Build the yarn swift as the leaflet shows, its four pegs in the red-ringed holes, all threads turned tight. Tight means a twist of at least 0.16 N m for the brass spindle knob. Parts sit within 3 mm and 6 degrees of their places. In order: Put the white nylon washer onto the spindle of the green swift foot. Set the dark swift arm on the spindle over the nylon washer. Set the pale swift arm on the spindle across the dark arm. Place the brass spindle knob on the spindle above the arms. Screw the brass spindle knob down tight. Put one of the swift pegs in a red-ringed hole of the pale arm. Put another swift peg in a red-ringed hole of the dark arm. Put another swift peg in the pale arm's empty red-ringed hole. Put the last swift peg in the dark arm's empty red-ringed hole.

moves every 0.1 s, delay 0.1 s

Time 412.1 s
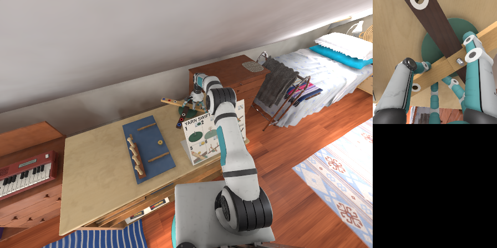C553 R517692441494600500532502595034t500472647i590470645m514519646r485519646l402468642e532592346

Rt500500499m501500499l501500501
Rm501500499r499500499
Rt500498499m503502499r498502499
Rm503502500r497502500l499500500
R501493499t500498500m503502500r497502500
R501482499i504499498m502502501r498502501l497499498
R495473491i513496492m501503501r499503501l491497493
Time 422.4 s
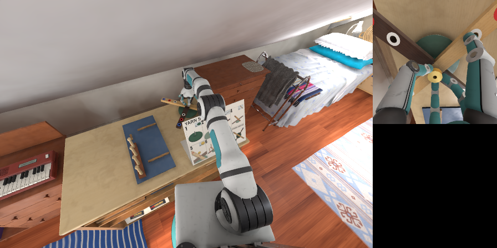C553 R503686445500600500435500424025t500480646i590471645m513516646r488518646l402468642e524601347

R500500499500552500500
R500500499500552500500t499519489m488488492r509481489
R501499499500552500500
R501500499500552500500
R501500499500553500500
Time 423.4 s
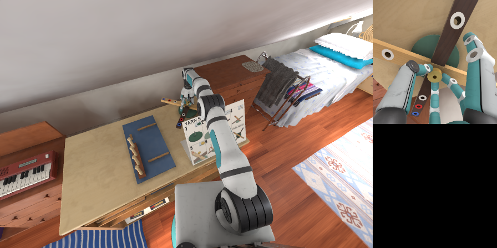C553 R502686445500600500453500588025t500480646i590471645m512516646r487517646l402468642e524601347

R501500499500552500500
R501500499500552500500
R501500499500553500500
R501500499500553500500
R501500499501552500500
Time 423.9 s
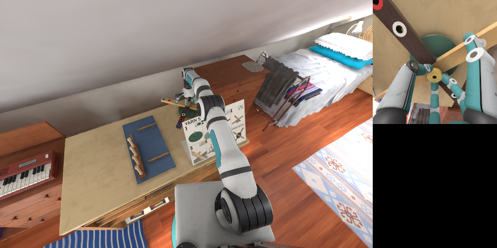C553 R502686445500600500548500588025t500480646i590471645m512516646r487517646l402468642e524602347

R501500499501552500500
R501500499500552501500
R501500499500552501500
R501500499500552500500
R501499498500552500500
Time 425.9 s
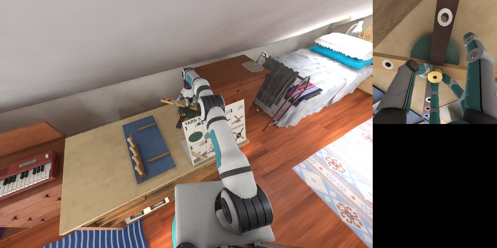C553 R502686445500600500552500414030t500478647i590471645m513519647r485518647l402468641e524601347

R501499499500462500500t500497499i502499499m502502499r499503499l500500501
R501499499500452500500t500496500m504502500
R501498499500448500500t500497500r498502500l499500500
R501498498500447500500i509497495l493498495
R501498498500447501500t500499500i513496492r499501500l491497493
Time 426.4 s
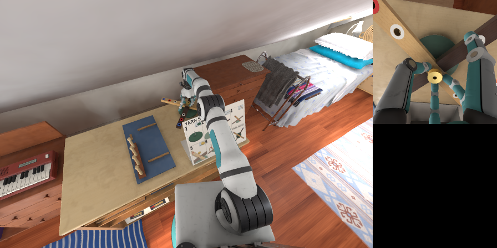C553 R502686445500600500599500484036t500474646i593470643m516521646r484521646l401468641e524601347

R501498499500447501500i513496492r500501500l490496492
R502499499500447500500i512496491l492497493
R501499498500447500500i510496492
R501499498500447500500l493498494
R501499499500447500500i504498496l496499497
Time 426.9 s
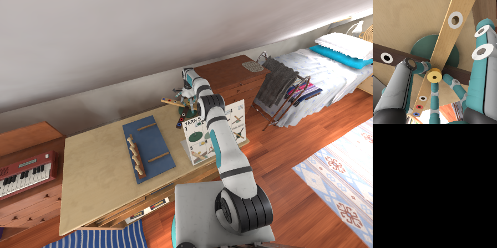C553 R502686445500600500567500574037t500473646i611464631m516521646r484522646l391465633e524601347

R501499499500447500500i502500498l496499496
R501499498500447500500
R501498499500447500500i501500499
R501498499500447500500
R501499498500447500500
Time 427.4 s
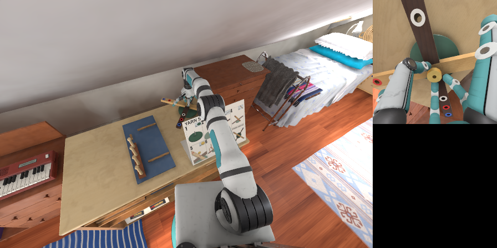C553 R502686445500600500474500597037t500473646i612464629m516521646r484522646l388464629e524602347

R501498498500447500500
R501499499500447500500
R501499499500447500500
R501499499500447500500
R501498499500447500500
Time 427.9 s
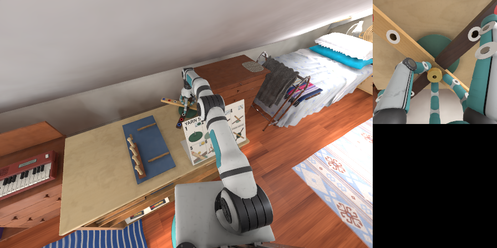C553 R502686445500600500405500531037t500473646i612464629m516521646r484522646l387464629e524602347

R501499498500447500500
R501499498500447500500
R501498499500447501500
R501499499500447501500
R502499499501447500500
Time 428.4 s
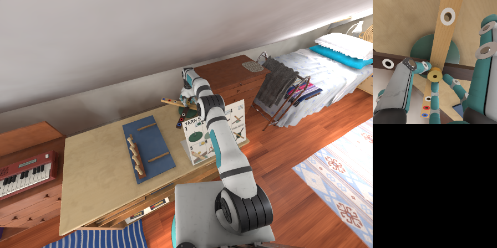C553 R502686445500600500423499437037t500473646i612464629m516521646r484522646l387464629e524602347

R501498498501447500500
R501498498500447500500
R501499498500451500500
R501500499500470500500
R501499499500489500500
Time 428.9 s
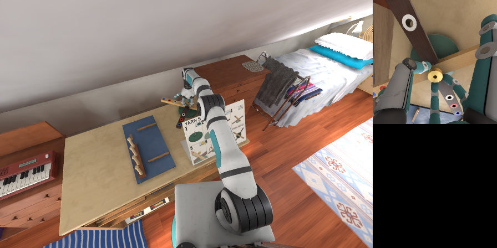C553 R502686445500600500497500400037t500473646i612464629m516521646r484522646l387464629e524601347

hold
hold
R501498499500502500500t500501500m499500500r501499500
Rt500504500m497497500r503497500
R501499498500503500500
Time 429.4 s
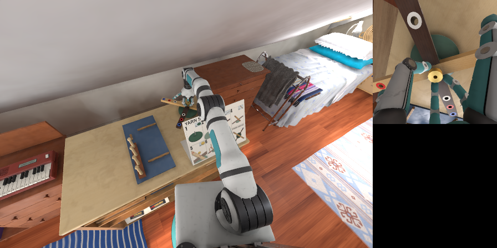C553 R502686445500600500497500400033t500476646i612464629m515520646r486520646l387464629e524602347

R502499498501504500500t500504500m498497500r503496500
R501498499501507500500t500504500m497496500r502496500
R501498499500513500500t500502500m501500500r501498500
R501499499500528501500t500505497i498501502m497495497r502496497l502500502
R501499499500543501500t500510494i496501504m493492494r505492495l505501504
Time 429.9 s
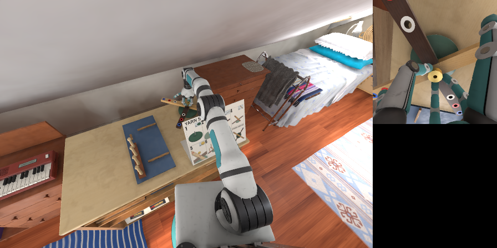C553 R502686445500600500473500404028t500479646i612464629m515519647r488518647l388464629e524601347

R501499498500550500500t500514492i494502505m490488493r507489493l506502505
R501499498500552500500t500516491i494502505m488487491r508487492l506502505
R501498498500552500500t500518489i494502505m488486490r510486491l506502505
R501498499500552500500i494502505r510487492l506502505
R501498499500552500500i494502504m489486491l506502504
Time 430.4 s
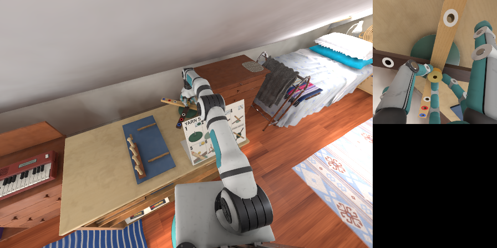C553 R502686445500600500406500467025t500480645i604466636m513518646r488516645l396466637e524601347

R501498498500552500500i494502504l506502504
R501498498500551500500i493502504l506502504
R501498499500551500500i493502504r510488491l507502504
R500498499500552501500i493502504l507502504
R500498499501552501500i493502503
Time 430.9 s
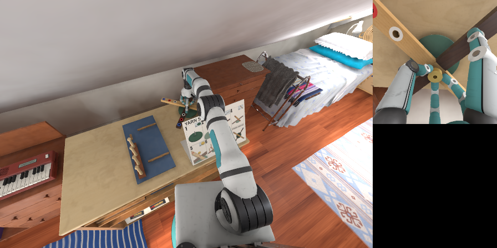C553 R502686445500600500419500559025t500480645i594469643m513517646r488516645l406469643e524602347

R500498499500552500500i495502503m489487491l505502502
R500498499500552500500
R500498499500552500500
R500498499501552500500
R500498499501551500500
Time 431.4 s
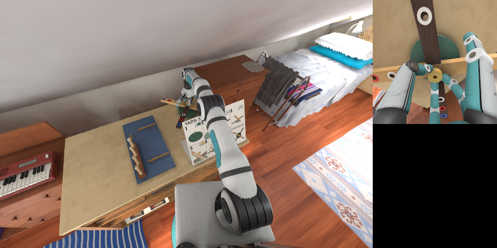C553 R502687444500600500504500600025t500480645i590471645m513517646r488516645l411471645e524602347

R500498499500551501500
R500498499500552501500
R501498499500552500500
R501498499501552500500
R501498500501552500500
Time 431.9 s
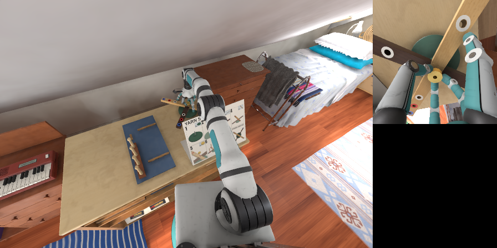C553 R502687444500600500585500553025t500480645i589471645m512518646r488516645l411471645e524601347

R501498499500552500500
R501498499500552500500
R501498499500551500500
R501498499501551500500
R501498499501552500500
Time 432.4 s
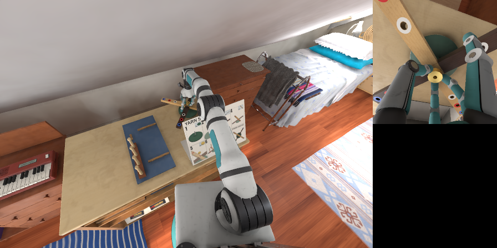C553 R502687444500600500592500460025t500480645i589471645m512518646r488516645l411471645e524601347

R501498499500552500500t500517490m490486491r512488491
R501498499500552501500
R501498499500538500500
R501498499500517500500
hold
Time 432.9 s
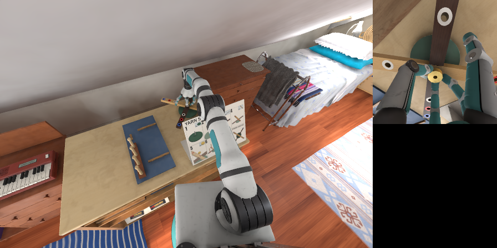C553 R502687444500600499542499409025t500480645i589471645m513518646r489517645l411471645e524602347

Rt500511495m492490494r507492495l501500501
R502498499501500500500t500510495m492491494r507493495
Rt500505498m496495498r503496498l501500500
R501498499500499500500t500500499m500499500r501500500l500500499
R501498499500497500500m501500500r500500499l499500499
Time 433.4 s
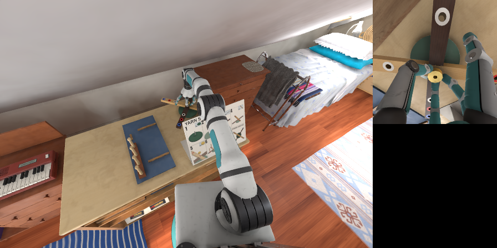C553 R502686445500600500542500409028t500479646i589471645m514519647r488518646l412471645e524601347

R501499499500496500500t500500499m500500499r500500499
R501499499500489500500t500499499m500500499r500500499
R501499498500480500500t500498500i502499499m501501499r500501499l498499499
R501499498500467500500t500497501r499502500
R501499498500455500500t500499501
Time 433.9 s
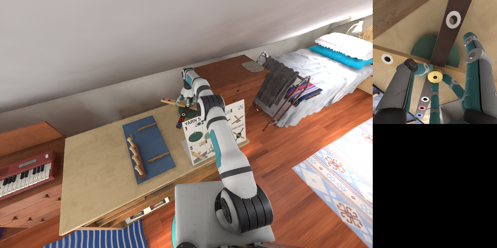C553 R502686445500600500568500427032t500477645i590471645m515520646r486519645l410471644e524601347

R502499499500449500500r500502500
R502499499500448500500r500501500
R501499498500447500500t500498500i511497494r499501500l491497495
R501499498500447500500t500497501i516495490m501501501r499501501l484495490
R501498499500447500500t500497501i515495489r499501501
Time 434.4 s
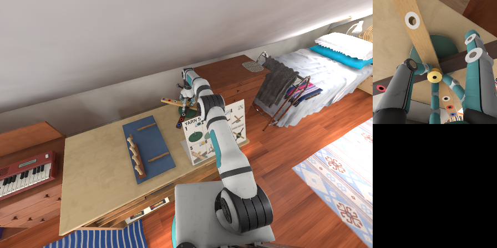C553 R502686445500600500599500515035t500475646i600468640m515521646r485521646l402468640e524601347

R501499499500447500500i510497492r499501501l490497493
R501499498499447500500t500499500i507498494l494498496
R501499498499447500500t500499500l496499497
R501499499500447500500i506498494l496499497
R501498499500447501500i503499497l496499497
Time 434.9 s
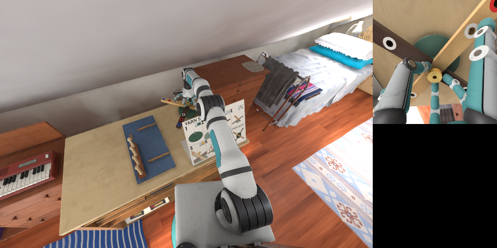C553 R502687445500600500541500591037t500473646i611464631m516521647r485522647l391465632e524602347

R501498498500447501500i502499498
R502499499500447500500
R501499499500447500500i503499497
R501499498500447500500
R501498499501447500500
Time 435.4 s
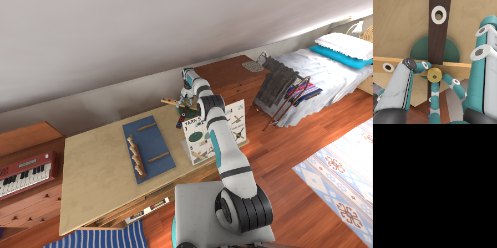C553 R502687444500600500445500584038t500473646i612464630m516521647r485522647l387464629e524602347

R501498499501447500500i502499498
R501499498500447500500
R501499498500447500500i502499498
R501499498500447500500
R501499499500447500500
